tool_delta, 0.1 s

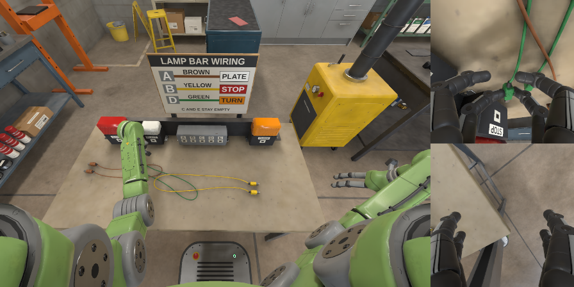R 512 594 209, -2 99 11, 84 8 -54, 126, tips 18 -74 147, 18 74 147, -18 74 147, -18 -74 147. L -412 733 466, -34 92 20, -50 0 -87, 33, tips 18 25 131, 18 -24 131, -18 -1 140, -18 23 148. Base. Head 0 54. Camera 1580, 0 81 58, 100 0 0

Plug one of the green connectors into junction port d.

R500500500 L511489466509506504499t500499500i500500500m500513492r500485496 B500500500 E500500
